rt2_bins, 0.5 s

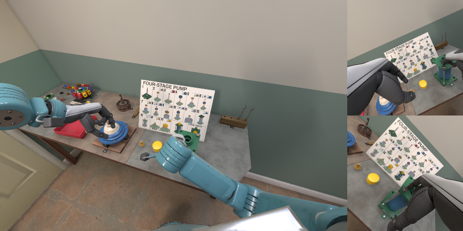R 372 -77 191, 1 0 -100, 91 -41 1, 63, tips 15 -5 125, 15 102 124, 7 43 74. L 418 141 341, -14 -31 -94, -91 42 0, 15, tips 15 -26 125, 15 -68 126, 7 -44 74. Base. Camera 113 -16 684, 68 -14 -72, -20 -98 0

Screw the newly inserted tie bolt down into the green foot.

0 117 134 128 128 128 128 96 128 128 128 128 125 128 128 128 128 128 128 128 128 128 128 214 128 128 128 128 128 128 128 128 128 128 128 128
